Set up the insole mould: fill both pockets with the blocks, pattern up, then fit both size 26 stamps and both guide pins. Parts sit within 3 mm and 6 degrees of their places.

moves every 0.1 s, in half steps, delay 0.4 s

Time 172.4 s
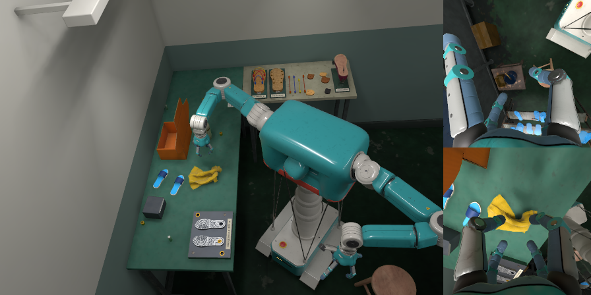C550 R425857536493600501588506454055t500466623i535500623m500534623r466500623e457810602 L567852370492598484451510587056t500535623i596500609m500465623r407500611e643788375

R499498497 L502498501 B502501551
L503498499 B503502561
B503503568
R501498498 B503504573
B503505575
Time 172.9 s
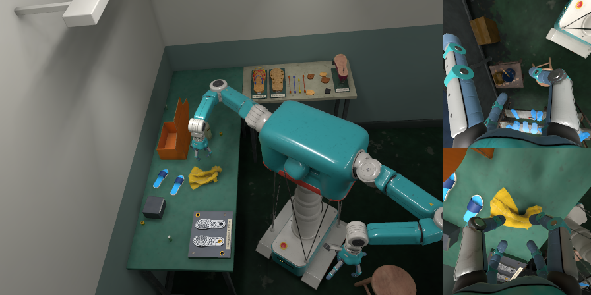C550 R422857526493600500592506461055t500466623i535500623m500534623r466500623e446810591 L576852371493598483444510582056t500535623i596500609m500465623r407500611e653788384

B504506573
B503508568
B503509560
B502511550
B500512538
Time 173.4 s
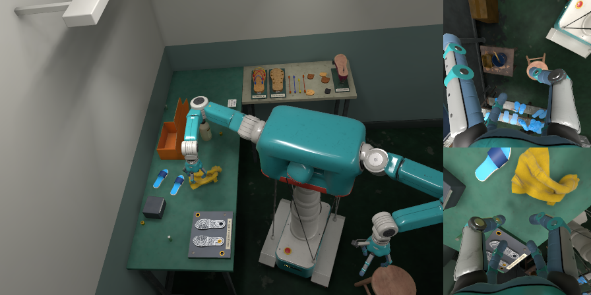C550 R416857488493600498599506486055t500466623i535500623m500534623r466500623e422810557 L605852380498598482425510565056t500535623i596500609m500465623r407500611e677788413

R501498503 B499513526
L499498502 B498514517
R498498504 L498498499 B494515504
B485515495
B473515492
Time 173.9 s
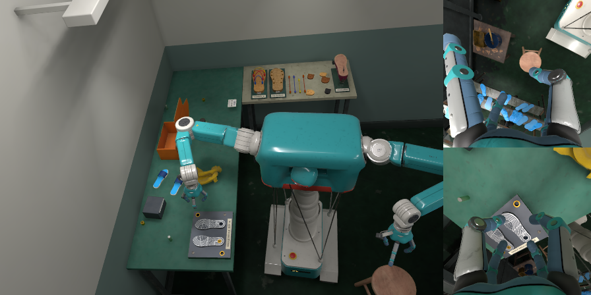C550 R418857458494600497600506506055t500466623i535500623m500534623r466500623e411810530 L625852390501598482413510549056t500535623i596500609m500465623r407500611e688788434

B460512496
B450510493
B443509488
B440507484
B439505482
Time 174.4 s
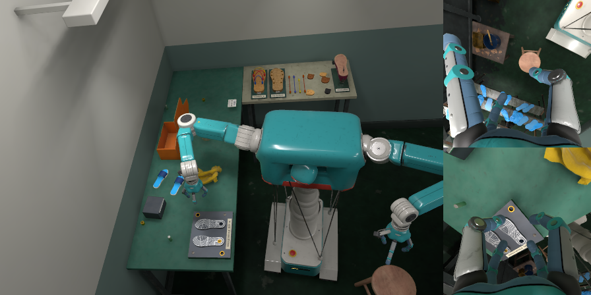C550 R418857474494600498600506500055t500466623i535500623m500534623r466500623e417810552 L621852393500598482416510554056t500535623i596500609m500465623r407500611e686788434

B441504479
B447503478
R500498500 B455503481
B466502487
B480502496
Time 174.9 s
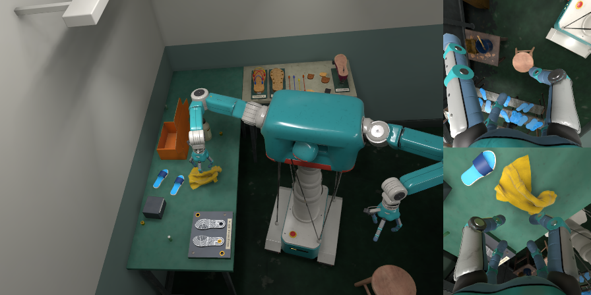C550 R426857520493600498599506489055t500466623i535500623m500534623r466500623e434810597 L618852417498598482423510563056t500535623i596500609m500465623r407500611e687788450

hold
hold
hold
hold
hold
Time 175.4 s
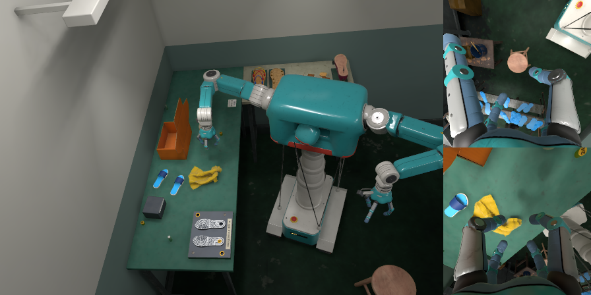C550 R432856548493600498598506482055t500466623i535500623m500534623r466500623e443810619 L617851431497598482428510568056t500535623i596500609m500465623r407500611e688788458

hold
hold
hold
R502474505 B500500500
R501450512500502500500
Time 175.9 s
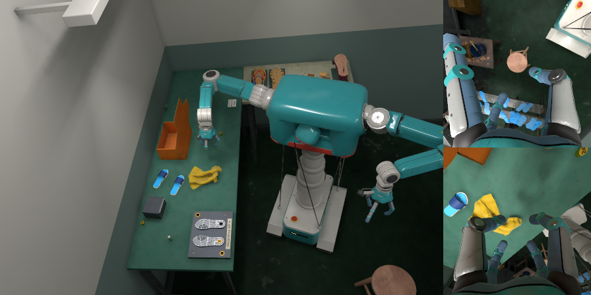C550 R432857546493600498598506483055t500466623i535500623m500534623r466500623e442810618 L617852431497598482427510568056t500535623i596500609m500465623r407500611e688788458

R506430531500504500500
R507420556500506500500e530486540
R509430586500508500500e551498556
R511450606500508500500e573514567
R508470616500508500500e593512576
